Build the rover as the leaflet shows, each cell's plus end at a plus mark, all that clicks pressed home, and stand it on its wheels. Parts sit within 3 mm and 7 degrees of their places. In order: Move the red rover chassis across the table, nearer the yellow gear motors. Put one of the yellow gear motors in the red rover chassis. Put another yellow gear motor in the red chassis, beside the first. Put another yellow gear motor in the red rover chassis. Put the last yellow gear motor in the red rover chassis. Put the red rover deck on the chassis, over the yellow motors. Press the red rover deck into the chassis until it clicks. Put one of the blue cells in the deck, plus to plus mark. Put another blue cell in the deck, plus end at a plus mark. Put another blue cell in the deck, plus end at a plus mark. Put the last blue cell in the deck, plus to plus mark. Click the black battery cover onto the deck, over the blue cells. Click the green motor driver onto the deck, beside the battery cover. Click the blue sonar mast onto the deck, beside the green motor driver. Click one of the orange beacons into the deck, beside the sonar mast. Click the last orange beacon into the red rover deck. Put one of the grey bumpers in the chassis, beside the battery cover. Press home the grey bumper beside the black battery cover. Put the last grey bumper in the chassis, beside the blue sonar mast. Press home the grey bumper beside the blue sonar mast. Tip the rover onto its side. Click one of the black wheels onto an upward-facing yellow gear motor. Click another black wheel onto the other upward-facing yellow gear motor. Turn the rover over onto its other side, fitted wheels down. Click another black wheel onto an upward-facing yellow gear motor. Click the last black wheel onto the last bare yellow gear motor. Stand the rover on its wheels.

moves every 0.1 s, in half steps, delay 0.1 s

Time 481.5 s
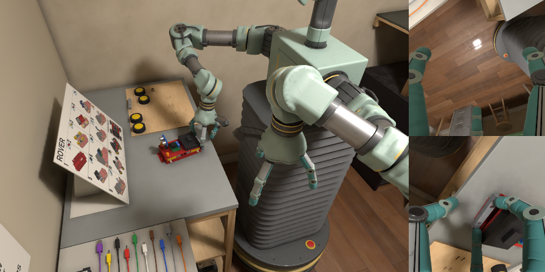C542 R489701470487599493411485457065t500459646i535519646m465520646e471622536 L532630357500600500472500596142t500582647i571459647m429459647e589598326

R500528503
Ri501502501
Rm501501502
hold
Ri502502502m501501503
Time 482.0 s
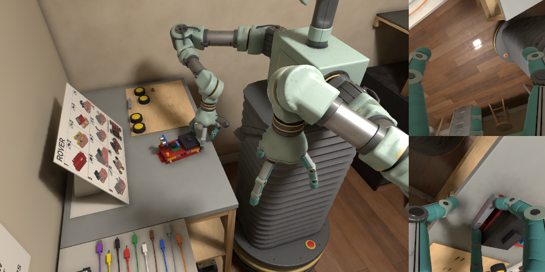C542 R489702470485599492411483457065t500459646i534520645m464520645e471622536 L532630357500600500472500596142t500582647i571459647m429459647e588597326

hold
R501520504i503503502
R503488505500500497500m501502503
R508452504499500498500i503503503
R508420504m501501502
R502396506498504501500t500496500i504504501m497503500
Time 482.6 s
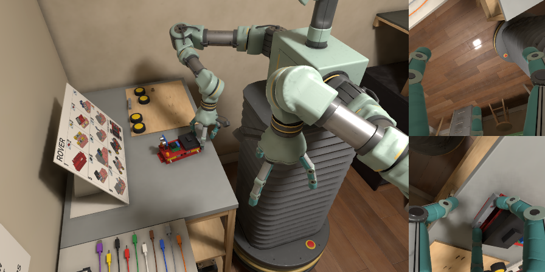C542 R489699470485599493411483457067t500459646i537522648m465521648e471618536 L531631357500600500472500596142t500582647i571459647m429459647e588597326

R487400519497520500500t500487500i509505499m489506499
R461418535493544497500t500483500i513507498m485508498
R429448555488574496500
R402474572484600494500i506503499m493503499
R385494584481616494500
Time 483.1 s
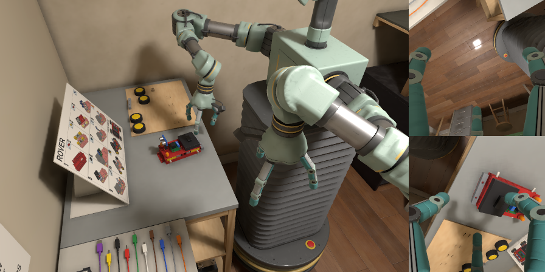C542 R482683476484598492403483482099t500442646i550529647m451529647e475611549 L532630357500600500472500596142t500582647i571459647m429459647e589598326

R377502590479622495500
R377504590479624495500
R376504591478624496500
R377504590478624496500
R376504591478624496500
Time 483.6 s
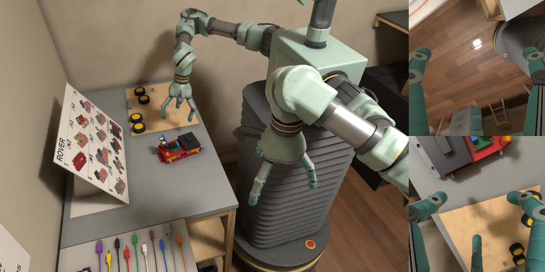C542 R461683491482598493417489554101t500442646i551530647m449529647e481616564 L531630358500600500472500596142t500582647i571459647m429459647e589598326

R376504591475624496500
R376504591475624496500
R378504591475624496500
R378504591475624496500
R378504591475624496500
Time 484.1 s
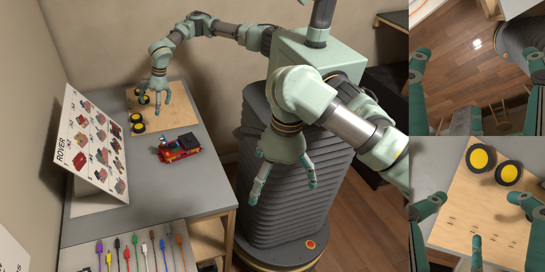C542 R433685510480598493495506600101t500442646i551530647m449529647e486623572 L531630358500600500472500596142t500582647i571459647m429459647e589598326

R377504590473624497500
R376504588473622497500
R378504587472622498500
R381506585472620498500
R387510580474616499500
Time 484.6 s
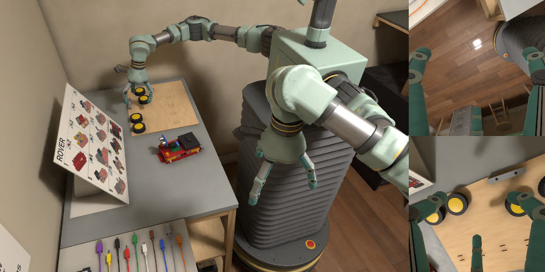C542 R409686528477597493571521567101t500442646i551530647m449529647e483627566 L531630358500600500472500596142t500582647i571459647m429459647e589598326

R412528563480592499500
R441544542487562499500
R469544522493532500500
hold
hold
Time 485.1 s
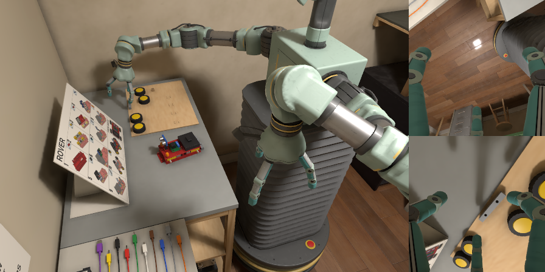C542 R394692538476597494594525522101t500442646i551530647m449529647e478631557 L531630358500600500472500596142t500582647i571459647m429459647e589598326

hold
R503498500501500502500
hold
hold
R503516500
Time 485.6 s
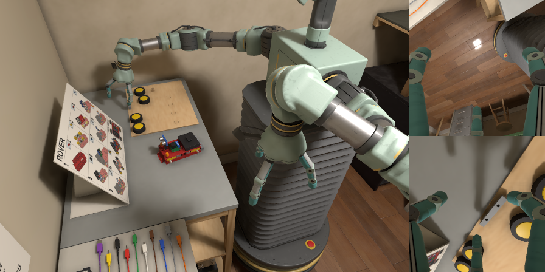C542 R394693539475597494594526520101t500442646i551530647m449529647e478632556 L531630358500600500472500596142t500582647i571459647m429459647e589598326

R503534500500502500500
R503546500
R503544500
R503528500
R503514500
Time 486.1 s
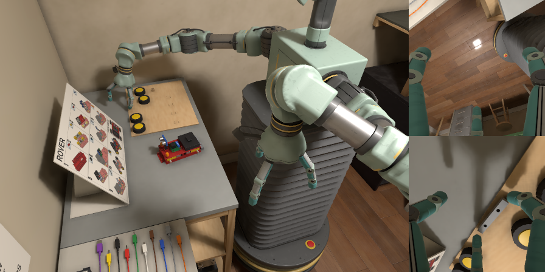C542 R394700539475597494595526520101t500442646i551530647m449529647e478636555 L531630358500600500472500596142t500582647i571459647m429459647e589598326

hold
Rt500506500i496498500m503498500
Rt500507500i496497500m504498500
R503498500i495497500m504498500
Rt500501500i495497500m504498500
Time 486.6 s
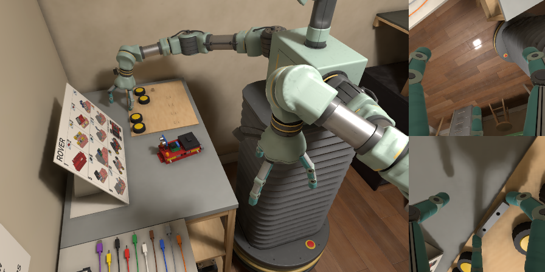C542 R394702539475597495595526520093t500447646i548528646m452528647e478636554 L531630358500600500472500596142t500582647i571459647m429459647e589598326

Rm504497500
Rt500501500i499500500m500499500
Rt500500501i497499500m503499500
Rt500504500i492496500m508497500
Rt500506499i489494499m511495499
